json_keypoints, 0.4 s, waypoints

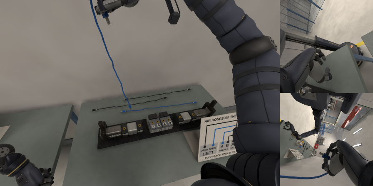R 470 -12 707, 40 83 -39, -88 47 11, 3, tips 18 34 106, 20 58 107, 6 45 63, -10 43 56, -22 41 51. L 273 340 149, 11 -36 -92, 96 29 0, 16, tips 17 -25 107, 17 -68 107, 6 -44 75, -9 -40 66, -21 -39 60. Base. Camera 128 -22 745, 68 -19 -71, -27 -96 0
{"right": {"points": [423.0, -112.1, 753.4, 480.3, -17.6, 705.4, 460.6, -7.0, 707.8], "thumb": [17.9, 33.7, 106.3], "index": [19.6, 57.7, 107.1], "middle": [6.3, 44.8, 63.0], "ring": [-9.8, 42.6, 56.0], "little": [-21.6, 41.4, 51.0]}, "left": {"points": [259.7, 383.9, 260.4, 290.3, 345.5, 149.4, 255.9, 335.1, 149.4], "thumb": [16.9, -24.9, 106.9], "index": [17.3, -68.2, 107.3], "middle": [6.1, -43.6, 74.6], "ring": [-9.5, -39.9, 66.2], "little": [-21.3, -38.9, 60.2]}, "base": [0.0, 0.0, 0.000]}

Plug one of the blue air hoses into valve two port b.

{"right": {"points": [379.1, -102.3, 764.7, 428.3, -7.0, 710.0, 409.4, -1.0, 707.1], "thumb": [19.5, 50.1, 97.0], "index": [21.4, 42.4, 98.0], "middle": [6.3, 44.8, 63.6], "ring": [-10.0, 42.0, 56.5], "little": [-21.3, 41.4, 51.0]}, "left": {"points": [260.2, 385.1, 260.6, 291.1, 346.7, 149.6, 256.2, 336.1, 149.6], "thumb": [17.5, -24.3, 106.6], "index": [17.4, -68.9, 107.7], "middle": [6.1, -43.7, 74.9], "ring": [-9.5, -39.8, 66.1], "little": [-21.0, -39.8, 59.7]}, "base": [-0.2, 0.0, -0.001]}
